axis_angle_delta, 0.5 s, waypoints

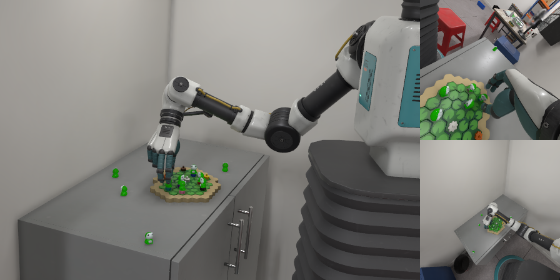R 492 -291 57, 0 0 -100, 17 98 0, 36, tips 15 21 125, 24 72 125, 6 71 125, -10 41 59, -22 40 54. Base. Camera 390 1076 607, 0 -95 -31, -100 -2 7

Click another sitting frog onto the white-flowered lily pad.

position: 9.6 2.0 0.1; rotation: -0.01 0.00 -1.00 24.2; gripper: 3.5; thumb: 0.0 0.0 0.0; index: 0.0 0.0 0.1; middle: 0.0 0.0 0.0; ring: 0.0 -0.1 0.7; little: 0.1 0.0 0.4
base: 0.0 0.0 0.0
